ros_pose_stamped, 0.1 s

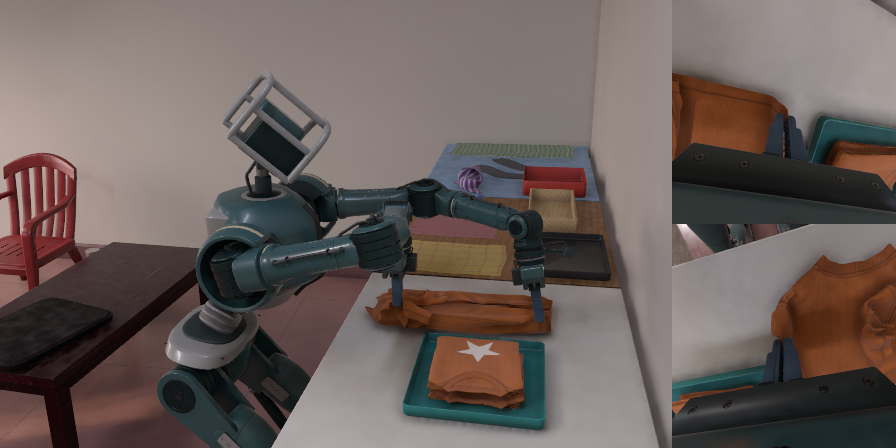R 327 37 77, 0 0 -100, 0 100 0, 2. L 645 66 51, 19 -19 -96, 1 -98 19, 4. Base. Camera 626 -1529 781, -26 92 -31, 97 26 -3
right_pose: {position: {x: 0.3267, y: 0.0369, z: 0.0768}, orientation: {x: -0.001, y: 1.000, z: -0.002, w: 0.002}}
right_gripper: {position: 0.0023}
left_pose: {position: {x: 0.6448, y: 0.0656, z: 0.0514}, orientation: {x: 0.990, y: 0.016, z: 0.097, w: 0.097}}
left_gripper: {position: 0.0042}
base: {forward: 0.0000, left: 0.0000, turn_left: 0.000}

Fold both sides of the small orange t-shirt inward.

right_pose: {position: {x: 0.3267, y: 0.0530, z: 0.0834}, orientation: {x: -0.001, y: 1.000, z: -0.002, w: 0.002}}
right_gripper: {position: 0.0000}
left_pose: {position: {x: 0.6446, y: 0.0756, z: 0.0551}, orientation: {x: 0.988, y: 0.019, z: 0.094, w: 0.118}}
left_gripper: {position: 0.0060}
